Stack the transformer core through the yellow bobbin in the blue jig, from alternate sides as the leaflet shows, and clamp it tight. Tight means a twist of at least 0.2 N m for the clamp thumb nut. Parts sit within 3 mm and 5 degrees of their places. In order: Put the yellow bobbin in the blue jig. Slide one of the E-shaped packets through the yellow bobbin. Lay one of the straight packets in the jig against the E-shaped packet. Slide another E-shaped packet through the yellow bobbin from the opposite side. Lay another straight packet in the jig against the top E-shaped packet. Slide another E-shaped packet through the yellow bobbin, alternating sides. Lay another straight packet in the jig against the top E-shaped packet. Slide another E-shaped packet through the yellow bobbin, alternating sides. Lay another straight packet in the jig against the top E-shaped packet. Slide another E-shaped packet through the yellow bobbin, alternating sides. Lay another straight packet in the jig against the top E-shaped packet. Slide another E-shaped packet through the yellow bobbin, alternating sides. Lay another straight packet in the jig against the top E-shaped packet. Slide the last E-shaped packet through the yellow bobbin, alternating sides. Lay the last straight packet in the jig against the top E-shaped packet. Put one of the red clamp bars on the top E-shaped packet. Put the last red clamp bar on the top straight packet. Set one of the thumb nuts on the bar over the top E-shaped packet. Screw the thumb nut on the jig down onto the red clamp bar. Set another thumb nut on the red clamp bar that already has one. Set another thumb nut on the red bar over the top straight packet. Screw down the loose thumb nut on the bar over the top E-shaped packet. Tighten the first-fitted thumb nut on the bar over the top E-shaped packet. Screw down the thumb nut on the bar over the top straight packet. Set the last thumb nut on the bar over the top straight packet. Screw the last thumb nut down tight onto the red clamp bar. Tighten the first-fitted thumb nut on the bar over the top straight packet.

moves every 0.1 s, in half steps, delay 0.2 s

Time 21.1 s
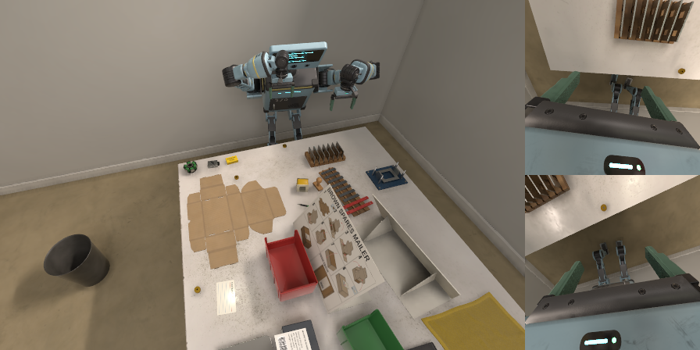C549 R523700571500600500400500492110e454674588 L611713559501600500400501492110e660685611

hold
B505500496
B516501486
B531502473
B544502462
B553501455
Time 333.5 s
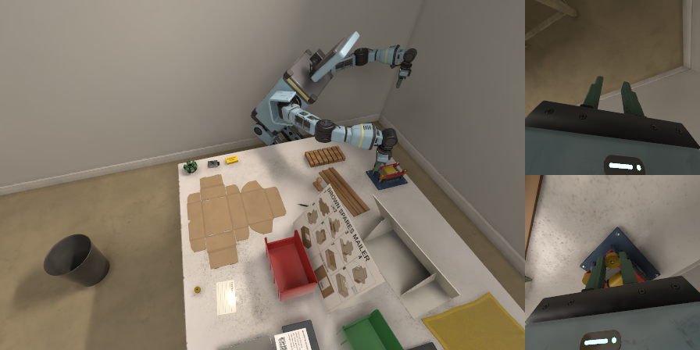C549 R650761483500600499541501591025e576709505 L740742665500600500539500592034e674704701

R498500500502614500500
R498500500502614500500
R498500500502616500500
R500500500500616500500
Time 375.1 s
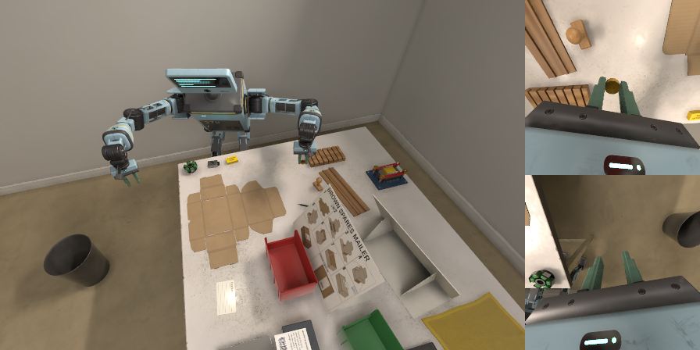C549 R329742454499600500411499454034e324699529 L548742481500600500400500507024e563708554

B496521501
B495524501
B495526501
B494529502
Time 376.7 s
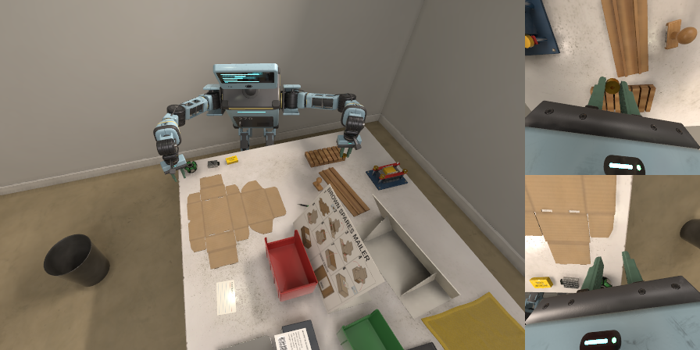C549 R387742459499600500412499452034e379699535 L605742492500600500400500505024e618708564

B493536502
B493534502
B493533502
B494531502
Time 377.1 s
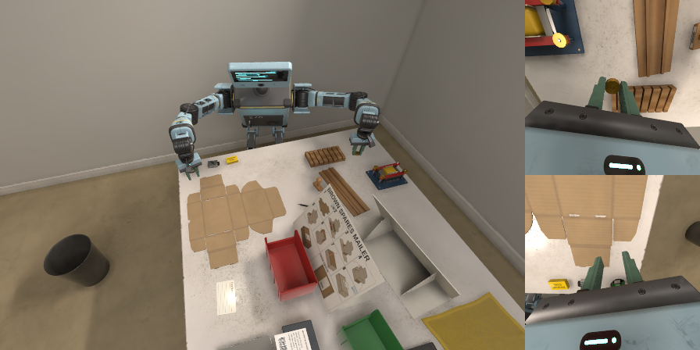C549 R407742461499600500413499452034e397699537 L625742495500600500400500504024e635708568

B494529502
B495526502
B495524501
B495522501
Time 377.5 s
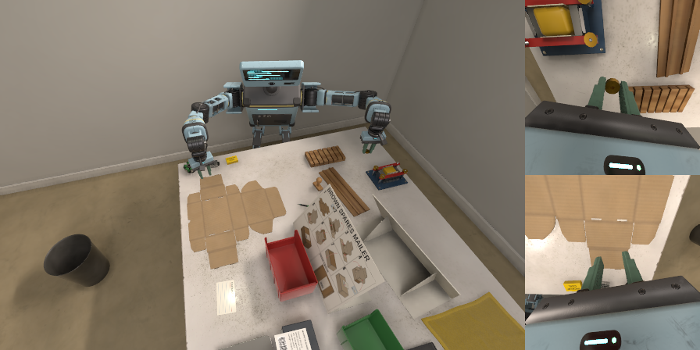C549 R422742463499600500413499451034e411699538 L639742498499600500400499503024e649708571

B496518501
B497515501
B498512501
B498509500
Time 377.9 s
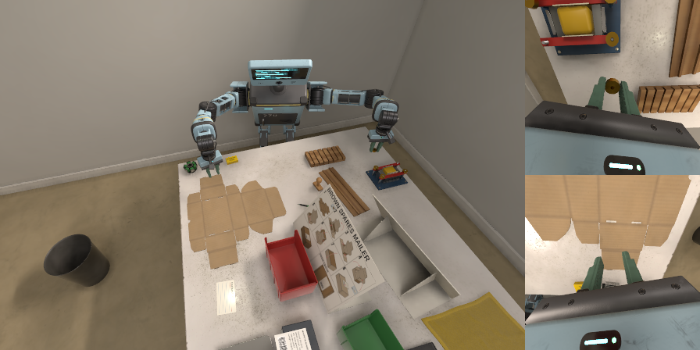C549 R431742464499600500413499451034e421699540 L649742501499600500400499503024e659708573

B499506500
hold
hold
hold
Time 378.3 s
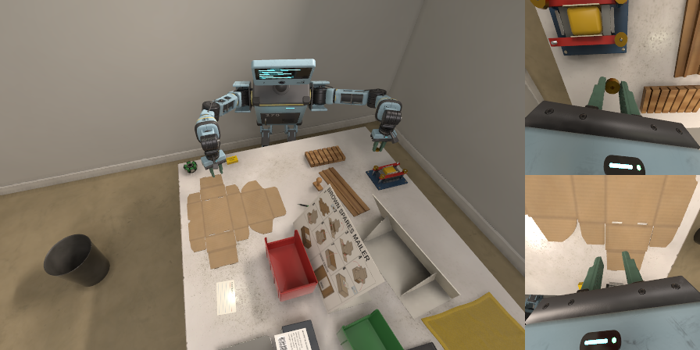C549 R435742465499600500413499451034e425699540 L652742501500600500400499503024e663708574

hold
hold
hold
hold
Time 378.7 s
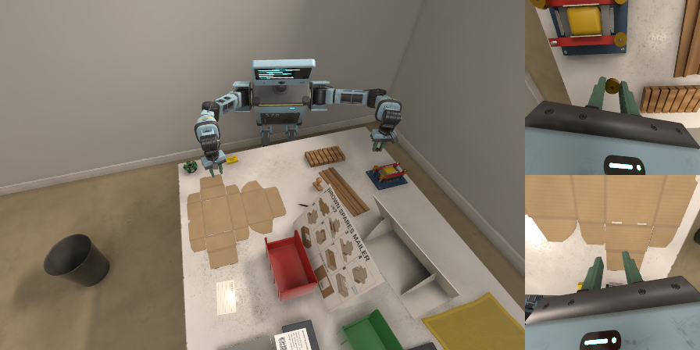C549 R435742464499600500413499451034e425699540 L652742501500600500400500503024e663708574

L504502498500490500500
L508504496502476500500
L516506493502456500500
L525508489502436498500
L531508488502418498500
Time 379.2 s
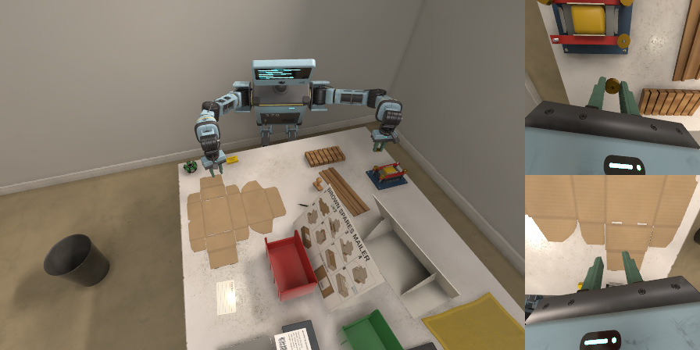C549 R435742464499600500413499451034e426699540 L653742501499600501400500494024e663708573

L533510486504410498500e493496488
L535510486504406498500e491492485
L535508486502404496500e491492483
L537506488502402496500
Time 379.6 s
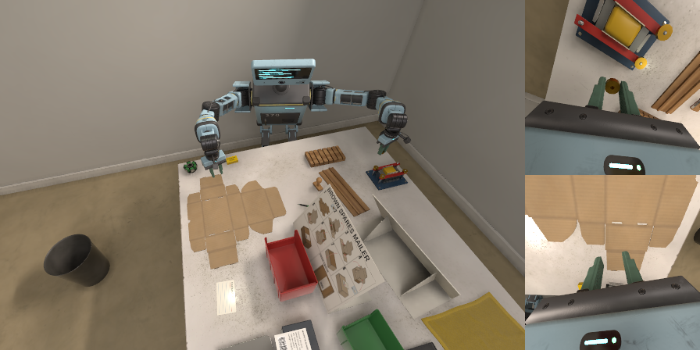C549 R435742464499600500413499451034e426698540 L659744498499600503420501440024e662708571

L535504488500404496500
L535506490500404496500
L535504490500406496500
L536504492500404496500e493496486
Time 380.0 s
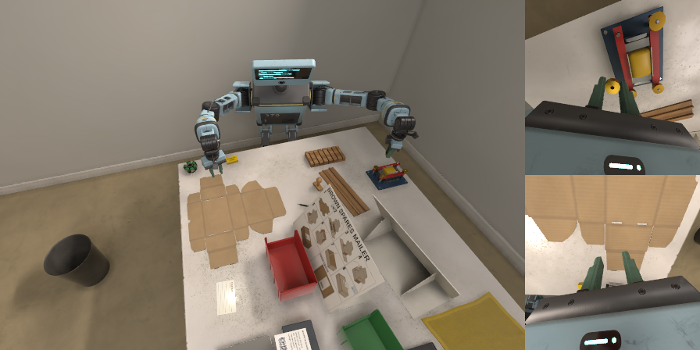C549 R435742464499600500413499451034e426699540 L667746495499600504482504402024e660707567

L534504492500404496500e491490485
L534500492498402496500
L534500494498404496500
L534502498498410496500
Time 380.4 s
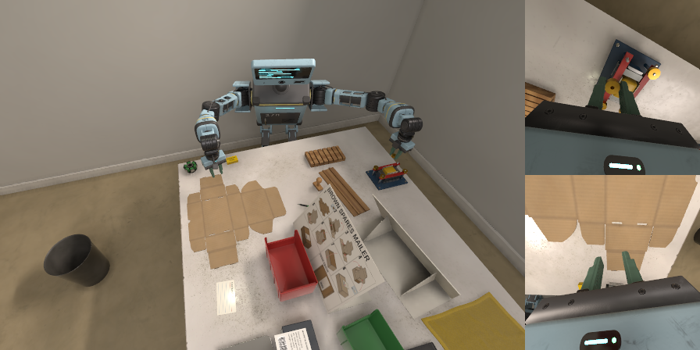C549 R435742464499600500413499451034e426699540 L675747493498600504552504415024e658706564

L530506500496420496500
L524508501496438496500
L518512501496458498500
L508512500498480498500
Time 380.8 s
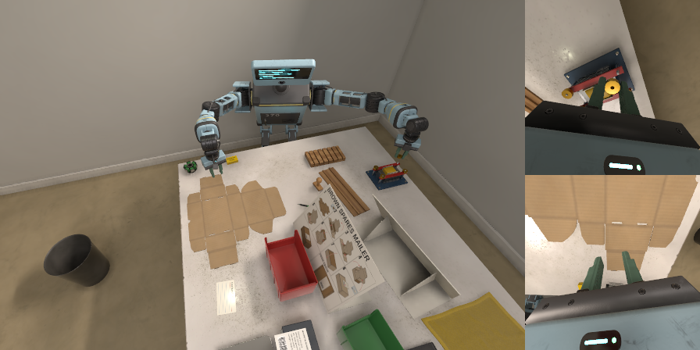C549 R435742464499600500413499451034e426699540 L682747492499600501594501466024e657707563

L502508500500494500500
L500504500
hold
hold
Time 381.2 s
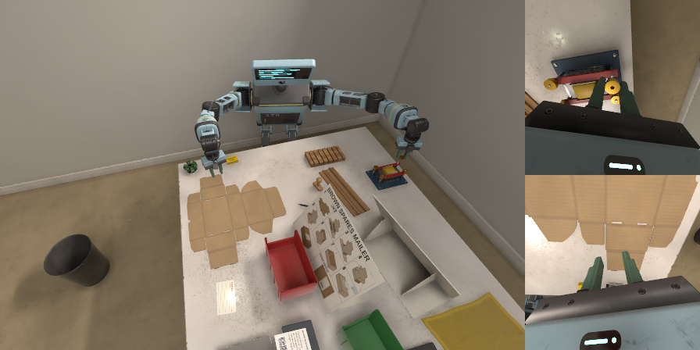C549 R435742464499600500413499451034e426699540 L684750492500600500599500486024e658708563

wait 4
L500504500
L500508500
L498514500
L498518500e502498506
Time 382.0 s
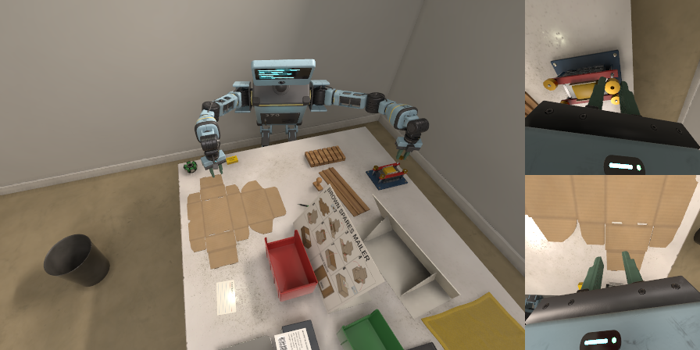C549 R435742464499600500413499451034e426699540 L684750492500600500599500486024e658708563

L498518500e502498506
L500512498e500502502
L500508500e502506500
L500508502e504506502
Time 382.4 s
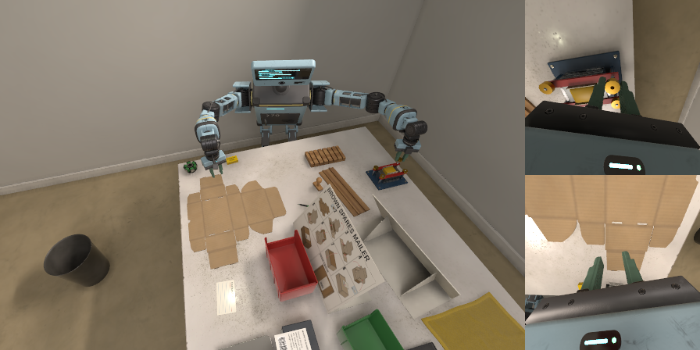C549 R435742464499600500413499451034e426699540 L684754492500600500599500486024e659709564

L500508502
L502508504
L500506504
L500506502
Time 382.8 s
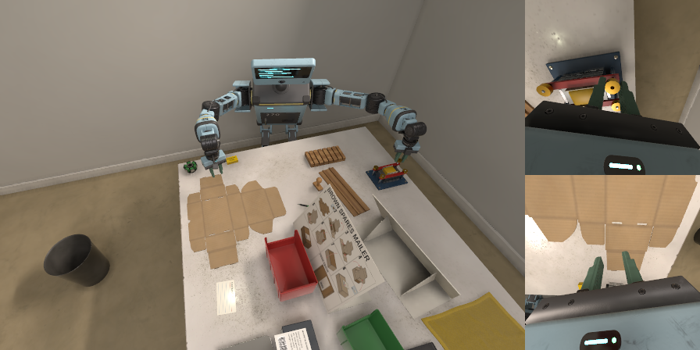C549 R435742464499600500413499451034e426698540 L684755493500600500599500486024e659710565

L500508500
L500508500
hold
hold
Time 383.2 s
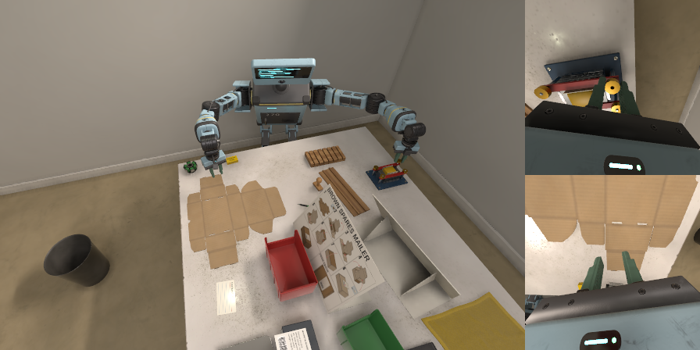C549 R435742464499600500413499451034e425698540 L684757493500600500599500486024e660710565

hold
L500502500
L500504500
L500506500
L500508500
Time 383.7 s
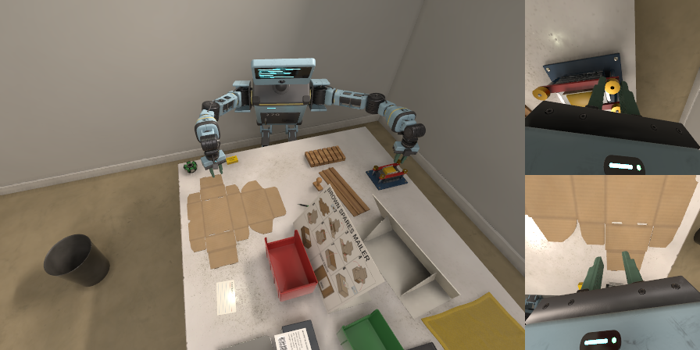C549 R435742464499600500413499451034e425698540 L684758493500600500599500486024e660711565

L500506500
L500504500500508500500
L500502500500548498500
L500502500500592500500
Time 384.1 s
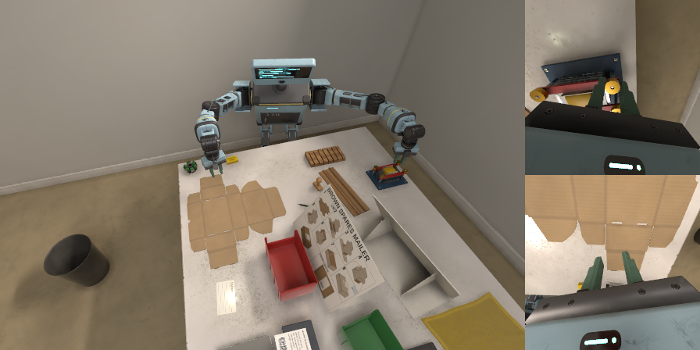C549 R435742464499600500413499451034e425698540 L684759493500600500599500485024e660711565

L500502500500612500500
Re500500502 L500502500500616498500e500496500
L500502500500616498500
L500502500500616500500
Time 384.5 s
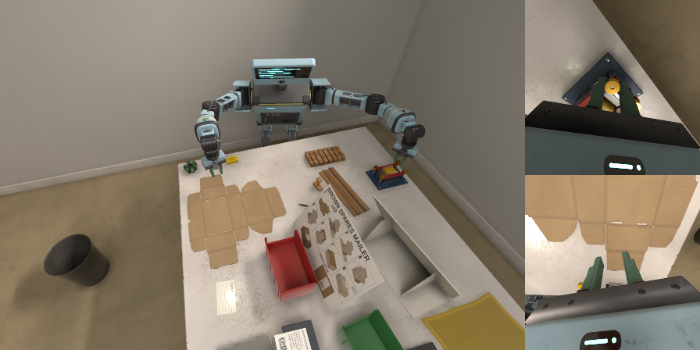C549 R435742464499600500413499451034e425698540 L684759493500600500575500434024e660712565

L500502500502616500500
Re500500502 L500502500502616500500e500498500
L500502500500616500500
L500502500502616498500
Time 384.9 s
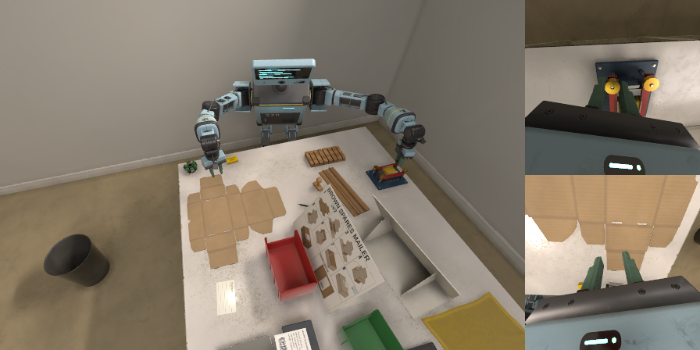C549 R435742464499600500413499451034e426698540 L684759492500600500497500400024e660712565

L500502500502616498500
Re500500502 L500502500502616500500e500498500
L500502500502616500500
L500502500502614498500
